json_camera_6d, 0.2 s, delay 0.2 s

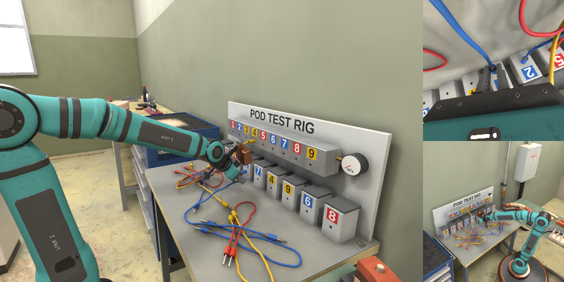R 121 157 957, 58 56 60, -41 -44 80, 14. Camera 479, -2 -96 -28
{"arm": {"position": [0.121, 0.157, 0.957], "rotation": [-0.708, 0.706, 0.025, -0.408, -0.438, 0.801], "gripper": 0.014}}

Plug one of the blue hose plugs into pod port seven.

{"arm": {"position": [0.139, 0.166, 0.970], "rotation": [-0.707, 0.707, 0.026, -0.409, -0.439, 0.800], "gripper": 0.000}}
